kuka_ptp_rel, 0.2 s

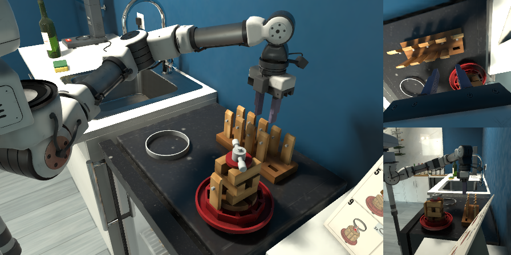R joints -30 101 78 89 78 102 126, 759 -148 188, -1 0 -100, -12 -99 0, 40. Torso joints 656. Base. Camera 175 -510 568, 56 63 -54, 75 -67 0

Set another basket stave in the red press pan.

PTP_REL {A1 -0.03, A2 -1.55, A3 1.63, A4 -0.18, A5 1.63, A6 -1.56, A7 0.78}
